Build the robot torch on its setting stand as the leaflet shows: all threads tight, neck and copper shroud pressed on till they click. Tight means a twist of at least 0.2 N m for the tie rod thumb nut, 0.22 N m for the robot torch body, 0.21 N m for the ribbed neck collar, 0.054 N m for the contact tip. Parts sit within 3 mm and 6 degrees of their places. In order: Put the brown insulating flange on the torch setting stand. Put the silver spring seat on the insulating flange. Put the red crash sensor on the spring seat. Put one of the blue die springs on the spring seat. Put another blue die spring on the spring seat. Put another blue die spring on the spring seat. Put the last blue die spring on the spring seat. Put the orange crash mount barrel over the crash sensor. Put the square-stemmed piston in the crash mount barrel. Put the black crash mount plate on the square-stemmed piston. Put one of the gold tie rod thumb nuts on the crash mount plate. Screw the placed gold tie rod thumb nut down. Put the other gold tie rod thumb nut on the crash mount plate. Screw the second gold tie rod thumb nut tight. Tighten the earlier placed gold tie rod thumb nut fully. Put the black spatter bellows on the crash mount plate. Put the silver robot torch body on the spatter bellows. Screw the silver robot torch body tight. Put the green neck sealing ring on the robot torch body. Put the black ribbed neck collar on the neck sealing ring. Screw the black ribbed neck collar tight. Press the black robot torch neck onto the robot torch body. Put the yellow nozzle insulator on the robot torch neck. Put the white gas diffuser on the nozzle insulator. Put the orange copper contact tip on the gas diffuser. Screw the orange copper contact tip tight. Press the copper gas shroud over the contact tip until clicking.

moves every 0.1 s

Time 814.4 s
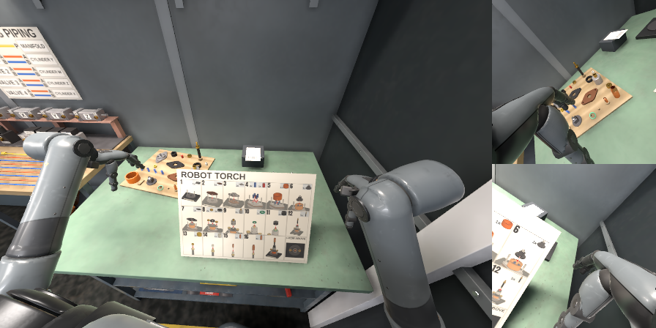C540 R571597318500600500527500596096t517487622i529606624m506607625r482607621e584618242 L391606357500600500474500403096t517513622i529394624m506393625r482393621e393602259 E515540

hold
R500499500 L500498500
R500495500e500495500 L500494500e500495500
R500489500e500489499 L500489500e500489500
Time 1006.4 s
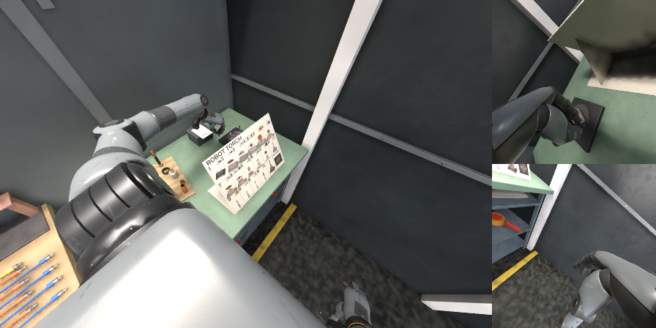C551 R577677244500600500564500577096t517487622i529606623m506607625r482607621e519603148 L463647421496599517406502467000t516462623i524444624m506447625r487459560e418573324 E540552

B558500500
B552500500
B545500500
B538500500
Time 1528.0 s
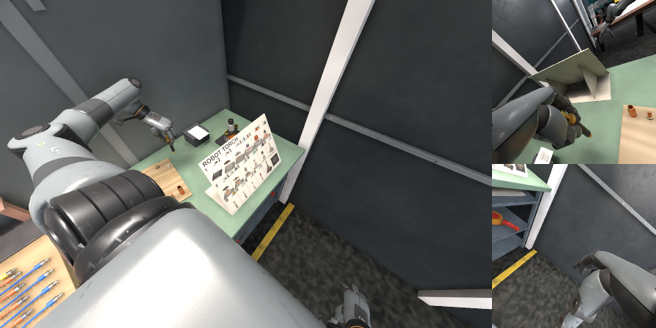C551 R576678242500600500564500576096t517487622i529606623m506607625r482607621e520602150 L415628384504600495401504514001t517462622i525440625m506450623r486457556e401562310 E540552

L531477497497526498500e513496518
L521484498498518499500e509496512
L511492499499509500500i498522490
hold
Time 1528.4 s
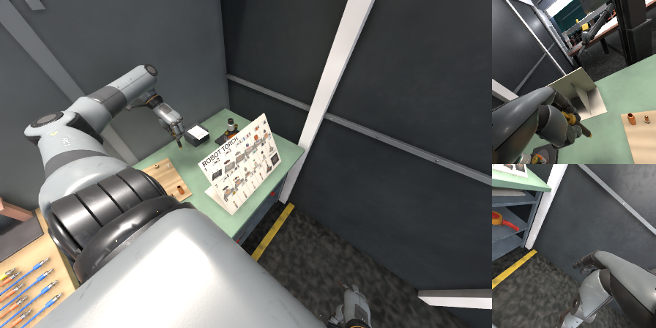C551 R576678242500600500564500576096t517487622i529606623m506607625r482607621e520602150 L425621383503600491409506541001t517462622i525440625m506450623r486457556e404560315 E540552

Lm500500501
L500499499500500499500
hold
L500500500
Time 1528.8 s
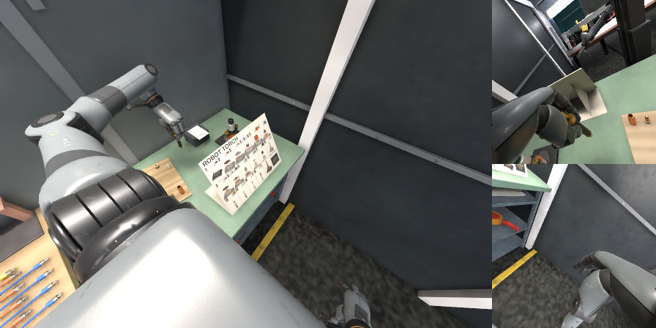C551 R576678242500600500564500576096t517487622i529606623m506607625r482607621e520602150 L425621383503600491409507541001t517462622i525440625m506450623r486457556e405560315 E540552

hold
hold
hold
B506500500
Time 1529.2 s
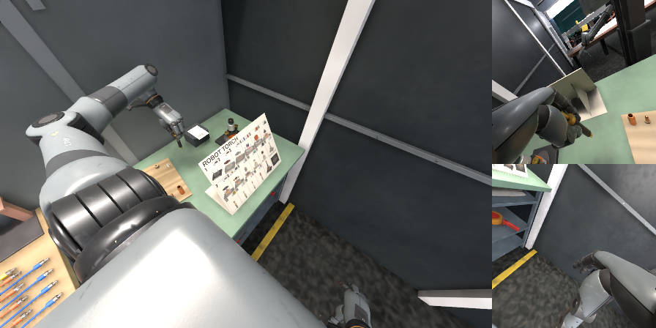C551 R576678242500600500564500576096t517487622i529606623m506607625r482607621e520602150 L425621383503600491409507541001t517462622i525440625m506450623r486457556e405560315 E540552

B516500500
B527500500
B538500500
B547500499
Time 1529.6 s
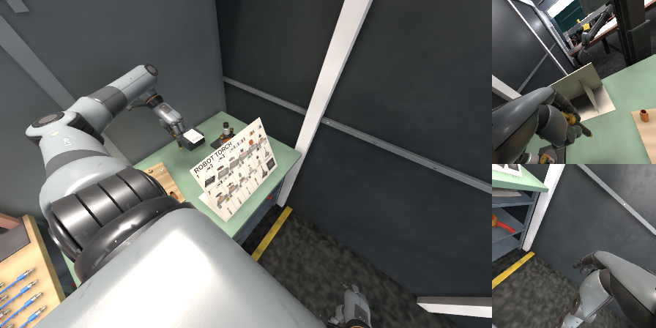C551 R577677242500600500564500576096t517487622i529606623m506607625r482607621e519602149 L425621384504600491409507541001t517462622i525440625m506450623r486457556e403560314 E540552

B554500499
B560500500
B564500500
B566500500
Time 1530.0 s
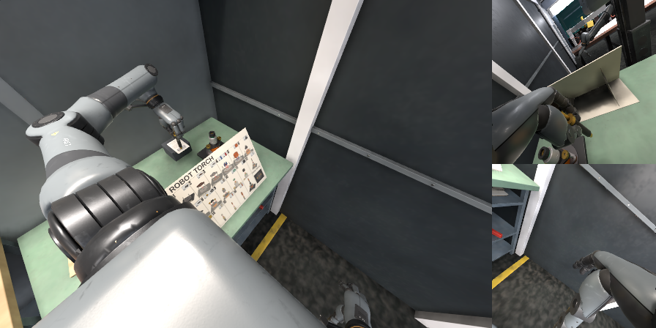C551 R577678242500600500564500576096t517487622i529606623m506607625r482607621e518602148 L425621384503600491409507541001t517462622i525440625m506450623r486457556e403560313 E540552

B565500500
B562500500
B558500500
B551500500
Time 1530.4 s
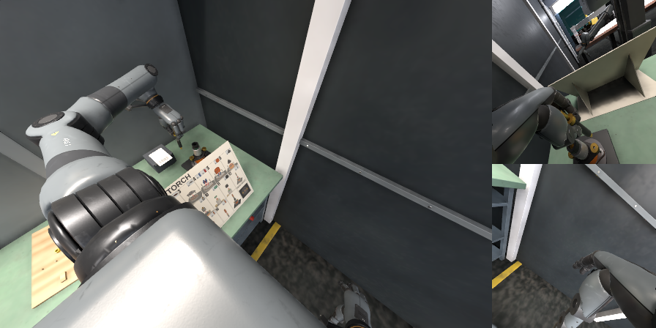C551 R576678242500600500564500576096t517487622i529606623m506607625r482607621e518602147 L425621383503600491409507541001t517462622i525440625m506450623r486457556e402560313 E540552

B543500500
B534500500
Li498523489m500499500 B523500500
B512500500
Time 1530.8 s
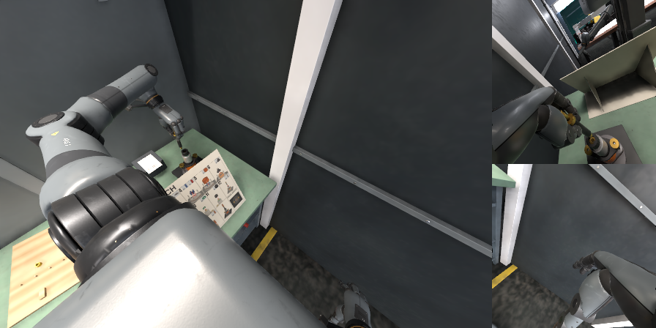C551 R576678242499600500564501576096t517487622i529606623m506607625r482607621e519602149 L425621383503600491409507541001t517462622i525440625m506450623r486457556e403560314 E540552

hold
hold
hold
Lt503480492m500498502
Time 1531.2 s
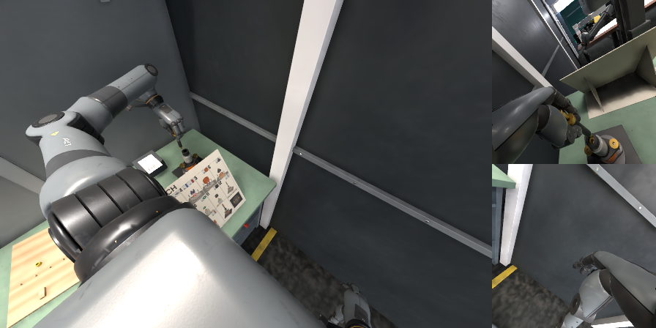C551 R577677242500600500564500576096t517487622i529606623m506607625r482607621e521602151 L425621384503600491409507541001t517462622i525440625m506450623r486457556e405560316 E540552

hold
hold
hold
hold
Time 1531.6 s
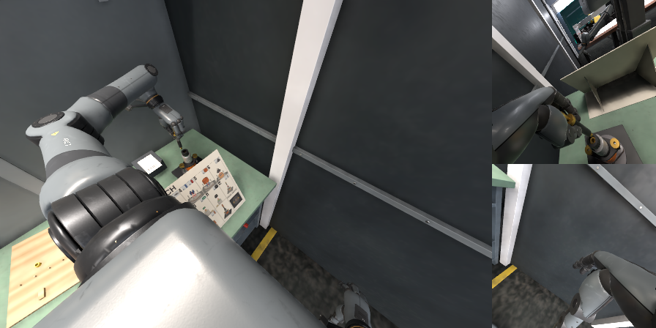C551 R576678242500600500564500576096t517487622i529606623m506607625r482607621e520602150 L425621383503600491409507541001t517463622i525440625m506450623r486457556e405560315 E540552

L502502501
L505505504
L505507504
L503508502
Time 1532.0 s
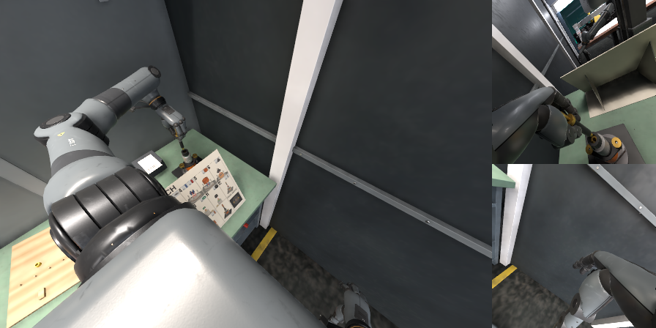C551 R576678242500600500564500576096t517487622i529606623m506607625r482607621e520602150 L426623385503600491409507541001t517463622i525440625m506450623r486457556e406562316 E540552

hold
hold
hold
L500500500
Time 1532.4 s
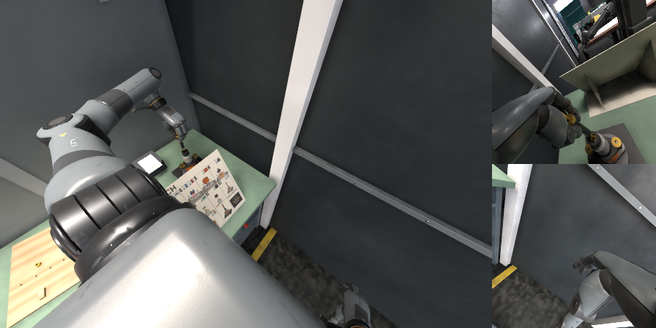C551 R576678242500600500564500576096t517487622i529606623m506607625r482607621e520602150 L427624385503600491409507541001t517463622i525440625m506450623r486457556e406563317 E540552

hold
hold
hold
L500502499501500500500
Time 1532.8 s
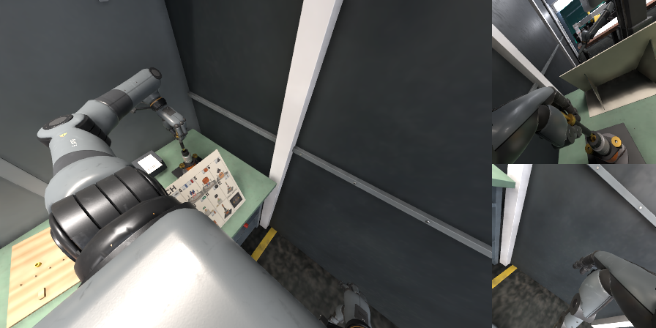C551 R576678242500600500564500576096t517487622i529606623m506607625r482607621e520602150 L426624385503600491409507541001t517463622i525440625m506450623r486457556e406563317 E540552

L499504499502500499500
L499505499503500499500
L499504499
L500503499502500499500
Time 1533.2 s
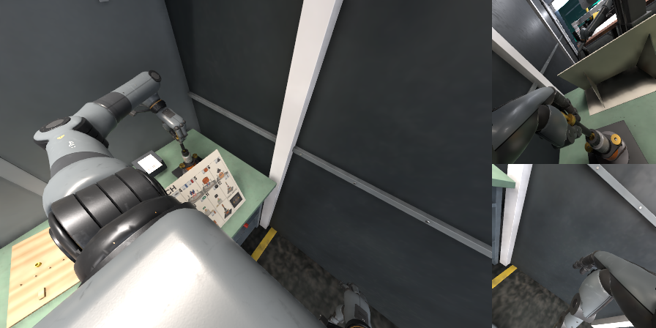C551 R576678242500600500564500576096t517487622i529606623m506607625r482607621e520602150 L426626385504600495409506541001t517463622i525440625m506450623r486457556e405563315 E540552

L500502500502500499500
hold
L500500500501500500500
hold
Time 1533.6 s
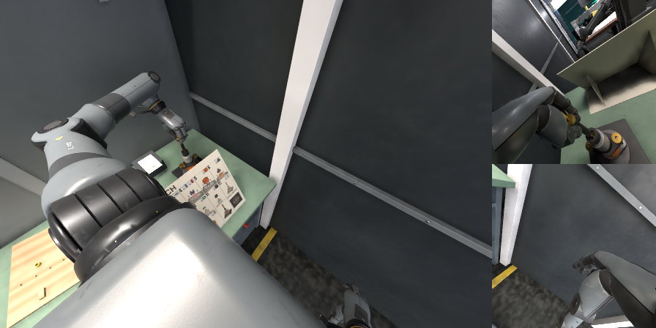C551 R576678242500600500564500576096t517487622i529606623m506607625r482607621e520602150 L426627385505600497409506541001t517463622i525440625m506450623r486457556e405563315 E540552

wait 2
L500499499
hold
L500498500
hold
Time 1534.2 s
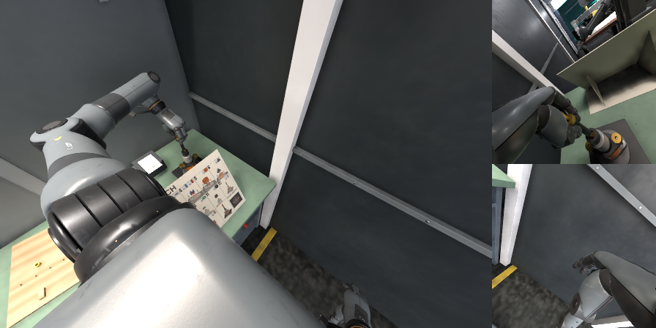C551 R576678242500600500564500576096t517487622i529606623m506607625r482607621e520602150 L426627385505600497409506541001t517463622i525440625m506450623r486457556e404563314 E540552

L500499500
hold
hold
hold
hold
L500500499
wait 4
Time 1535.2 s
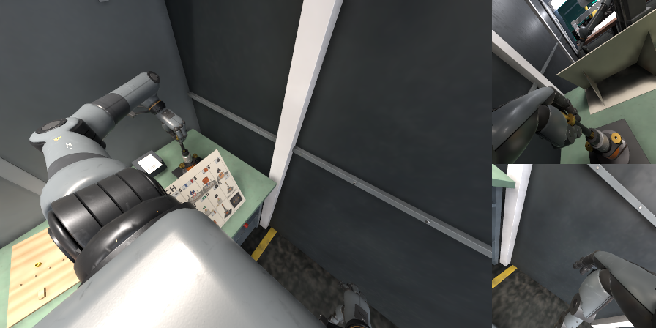C551 R576678242500600500564500576096t517487622i529606623m506607625r482607621e520602150 L426627384505600497409506541001t517463622i525440625m506450623r486457556e404563314 E540552

L500501500
L500503500
L500504500
L500504500
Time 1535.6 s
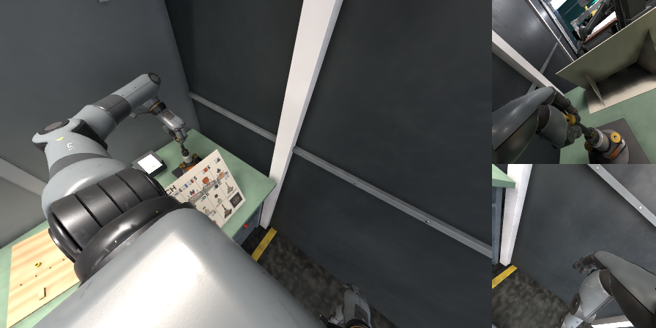C551 R576678242500600500564500576096t517487622i529606623m506607625r482607621e520602150 L426628385505600497409506541001t517463622i525440625m506450623r486457556e405564314 E540552

L500503500
L500502500
L501501500
L501501499
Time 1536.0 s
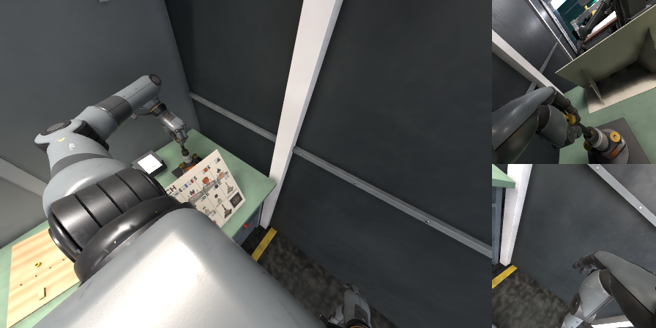C551 R576678242500600500564500576096t517487622i529606623m506607625r482607621e520602150 L426629385505600497409506541001t517463622i525440625m506450623r486457556e405565315 E540552

L500502499
L500502500
L500502500
L500502500
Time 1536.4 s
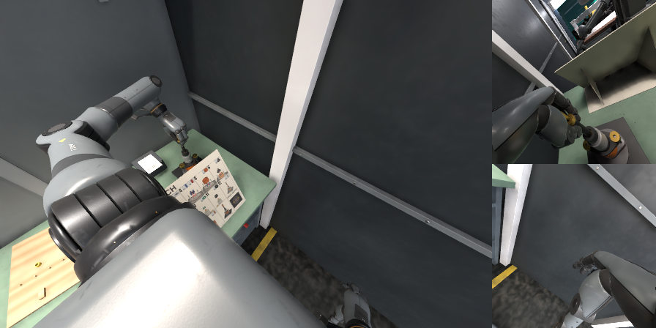C551 R576678242500600500564500576096t517487622i529606623m506607625r482607621e520602150 L426630384505600497409506541001t517463622i525440625m506450623r486457556e405565315 E540552

L500503500
L500503500
L500503500
L500502499
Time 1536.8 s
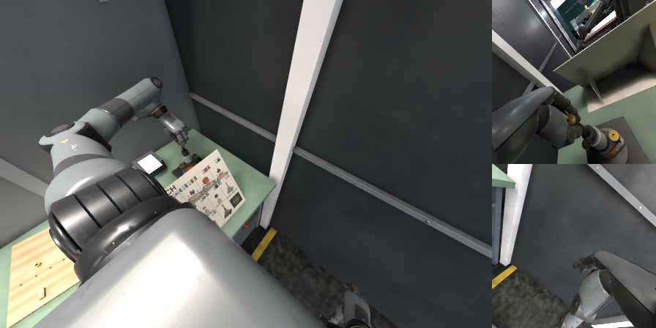C551 R576678242500600500564500576096t517487622i529606623m506607625r482607621e520602150 L426632385505600497409506541001t517463622i525440625m506450623r486457556e406566315 E540552

L500501499
hold
hold
Lt504479491
L500501500
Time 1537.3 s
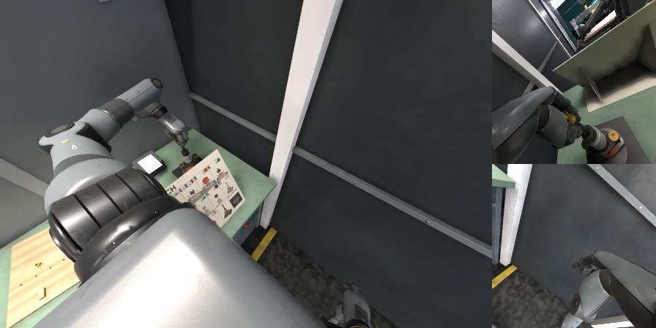C551 R576678242500600500564500576096t517487622i529606623m506607625r482607621e520602150 L426632384505600497409506541001t517463622i525440625m506450623r486457556e405566315 E540552

L500503500
L500504500
L500506500
L500507500
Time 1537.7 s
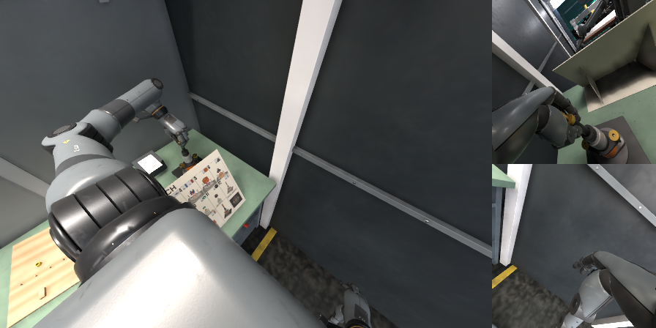C551 R576678242500600500564500576096t517487622i529606623m506607625r482607621e520602151 L426633385505600497409506541001t517463622i525440625m506450623r486457556e406567316 E540552

L499508500i498521491
L499508500
L499509500
L499510500
L499510500
